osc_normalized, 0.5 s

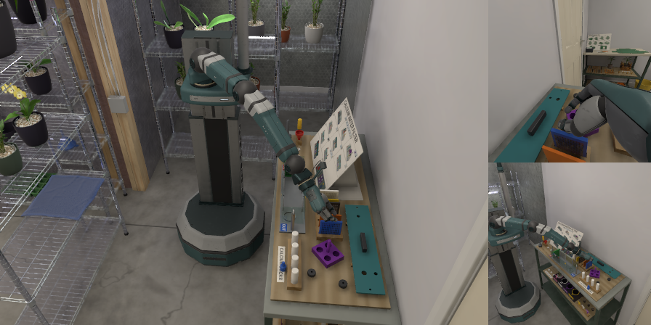R 679 580 147, 3 69 -72, 100 -3 1, 7, tips 15 31 124, 16 63 125, 7 44 74. Base. Camera 1716 389 1236, -77 -10 -63, -11 99 -3

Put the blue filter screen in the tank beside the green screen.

[-0.069, -0.001, -0.138, 0.000, 0.000, 0.014, 0.84, 0.000, 0.000, 0.000, 0.000, 0.000, 0.000, 0.000, 0.000, 0.000, 0.000, 0.000, 0.000]
